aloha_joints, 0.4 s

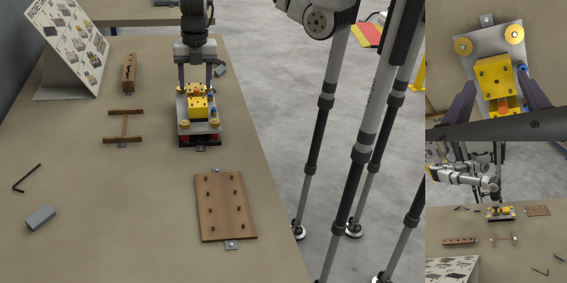R joints 51 103 -84 125 -76 87 -15, 618 90 104, 0 0 -100, -100 0 0, 60. Torso joints 620. Base. Camera 688 1062 608, -10 -81 -58, -99 11 2
[0.882, 1.803, -1.468, 2.176, -1.319, 1.525, -0.270, 0.54, 0.620, 0.000, 0.000, 0.000]

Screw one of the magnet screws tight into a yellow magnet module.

[0.926, 1.804, -1.426, 2.054, -1.296, 1.591, -0.507, 0.18, 0.620, 0.000, 0.000, 0.000]
